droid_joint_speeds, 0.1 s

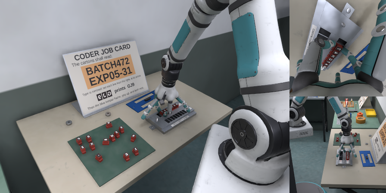R joints 44 26 122 2 29 1, 386 -304 36, 4 -2 -100, 69 -72 4, 91, tips 0 -23 146, 112 -36 129, 12 16 148, -69 95 129, -112 -36 129. Torso joints 701. Camera 174 427 604, 33 -77 -55, -90 -43 6

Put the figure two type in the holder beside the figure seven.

[-0.04, -0.15, 0.02, -0.01, 0.13, 0.05, 0.42, 0.000, 0.000, 0.000, 0.000, 0.000, 0.000, 0.000, 0.000, 0.000, 0.000, 0.000, 0.000, 0.000, 0.000, 0.000, 0.001]
